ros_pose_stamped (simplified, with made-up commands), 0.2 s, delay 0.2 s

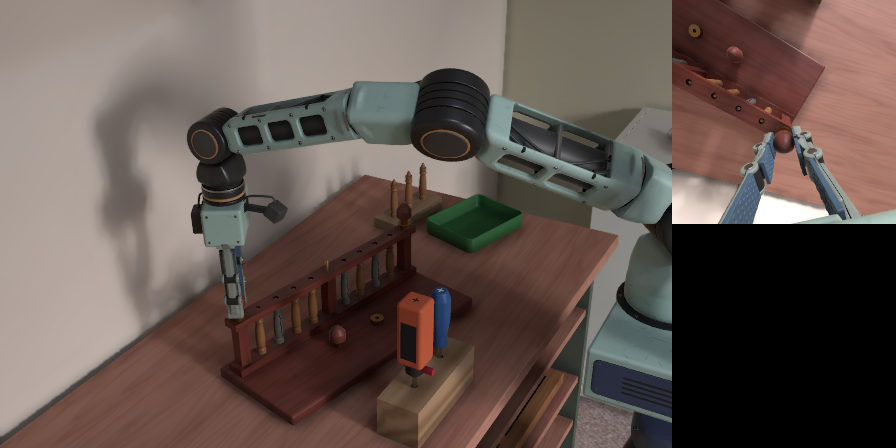R 637 234 160, 0 0 -100, -51 86 0, 26. Base. Camera -139 1143 938, 47 -74 -48, -85 -52 -4
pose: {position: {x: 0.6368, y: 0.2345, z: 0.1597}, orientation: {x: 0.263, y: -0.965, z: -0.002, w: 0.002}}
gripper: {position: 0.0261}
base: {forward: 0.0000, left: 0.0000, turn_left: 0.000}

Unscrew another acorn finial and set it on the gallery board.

pose: {position: {x: 0.6369, y: 0.2345, z: 0.1587}, orientation: {x: 0.453, y: -0.891, z: -0.002, w: 0.002}}
gripper: {position: 0.0172}
base: {forward: -0.0001, left: -0.0002, turn_left: 0.000}
